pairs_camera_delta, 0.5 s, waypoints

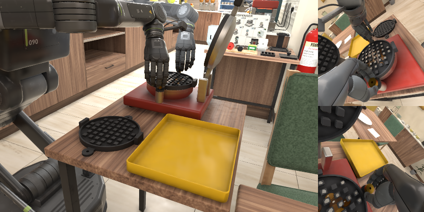R 5 -81 773, -4 91 42, 17 42 -89, 19, tips 15 30 124, 21 64 125, 4 64 125, -12 60 122, -28 62 110. L 83 -159 948, -5 91 42, 11 -41 91, 18, tips 16 -30 124, 21 -64 125, 4 -63 125, -12 -60 122, -28 -62 110. Base. Camera 1116, 5 -91 -42

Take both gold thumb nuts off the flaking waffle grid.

R: position x=-1 y=-1 z=-2 rotation rx=+2.5 ry=-40.1 rz=-18.4 grip=-15 thumb thumb_x=+3 thumb_y=+28 thumb_z=-12 index index_x=-1 index_y=-18 index_z=-6 middle middle_x=+1 middle_y=-8 middle_z=-3 ring ring_x=+0 ring_y=-1 ring_z=+0 little little_x=+0 little_y=-2 little_z=+0 | L: position x=-1 y=-1 z=-1 rotation rx=+2.3 ry=-38.7 rz=-17.9 grip=-16 thumb thumb_x=+1 thumb_y=-28 thumb_z=-11 index index_x=-1 index_y=+17 index_z=-6 middle middle_x=+0 middle_y=+8 middle_z=-3 ring ring_x=+0 ring_y=+2 ring_z=+0 little little_x=+1 little_y=+2 little_z=+0 | base forward=+0 left=+0 turn_left=+0.0
